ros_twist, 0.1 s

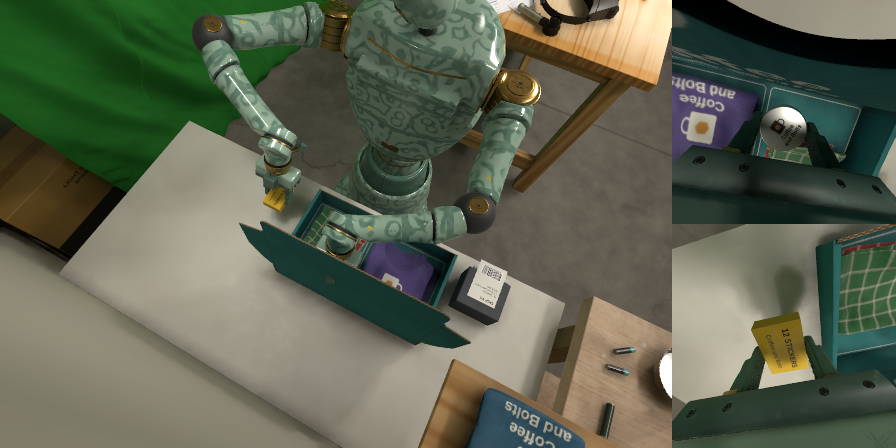R 487 -198 904, 20 -1 -98, 0 100 -1, 54. L 599 46 872, 20 4 -98, 2 -100 -3, 59. Base. Camera 856 164 1864, -35 -17 -92, -48 88 2

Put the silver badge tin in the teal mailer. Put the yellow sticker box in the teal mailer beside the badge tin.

right_twist: {linear: {x: 0.010, y: 0.006, z: 0.007}, angular: {x: 0.00, y: 0.00, z: 0.00}}
right_gripper: {position: 0.052}
left_twist: {linear: {x: 0.021, y: -0.003, z: -0.100}, angular: {x: 0.00, y: 0.00, z: 0.00}}
left_gripper: {position: 0.057}
cmd_vel: {linear: {x: 0.000, y: 0.000}, angular: {z: 0.00}}
